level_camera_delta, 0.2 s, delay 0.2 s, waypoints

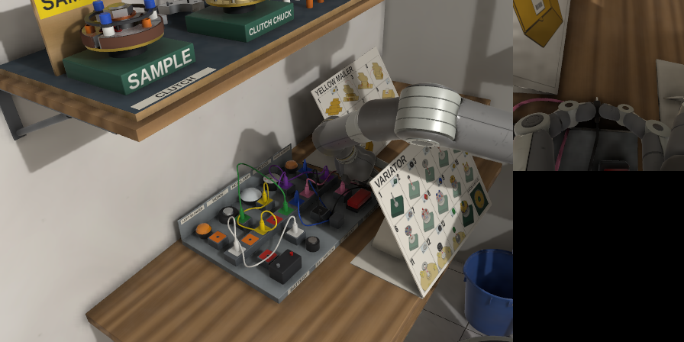R 269 861 1192, 45 82 35, 77 -17 -61, 4, tips 0 -16 159, 30 125 157, 0 11 161, -30 125 157. Base. Camera 1739, -5 55 83, 100 8 0

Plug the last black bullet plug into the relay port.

R499500500500500500496t500516490i500491508m500475483r500492507 B500500500
